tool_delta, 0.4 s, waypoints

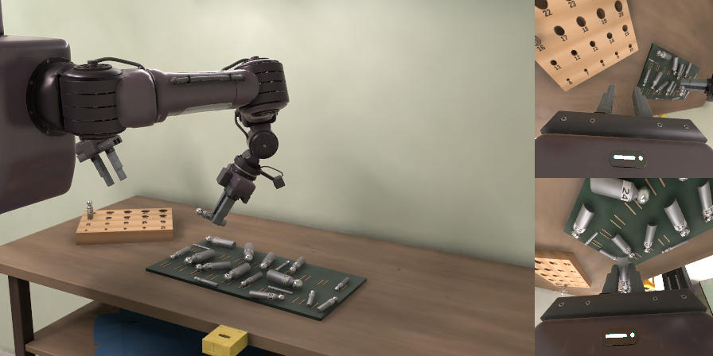R -111 468 1408, -50 87 -4, 27 11 -96, 17. L -375 411 1536, 46 88 -10, 84 -47 -28, 31. Base. Camera 586, 0 25 97, 100 -2 0

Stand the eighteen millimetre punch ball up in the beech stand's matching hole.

R428433530512483528483 L475553500479505489500 B500500500
